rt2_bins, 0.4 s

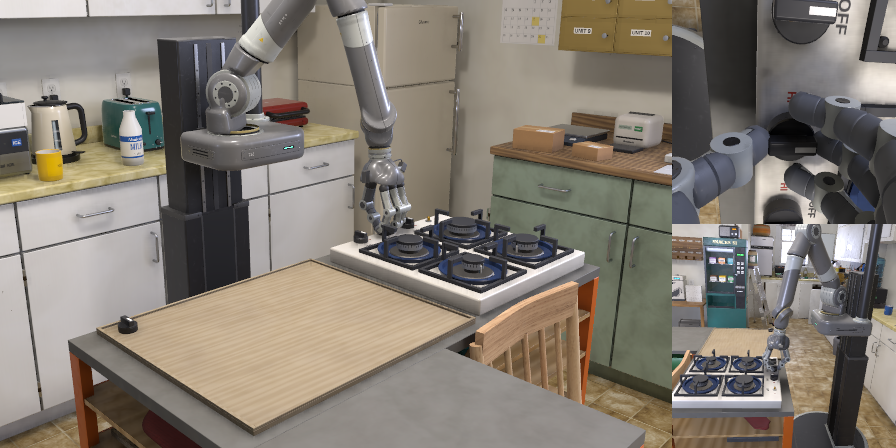R 388 224 70, 9 0 -100, 100 0 9, 30, tips 0 -22 174, 30 12 174, 0 31 179, -30 12 174. Base. Camera 1625 -1165 645, -68 67 -30, 70 71 0

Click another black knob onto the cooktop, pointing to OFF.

0 128 129 137 128 128 128 230 128 128 128 128 127 128 128 128 128 128 127 128 128 128 128
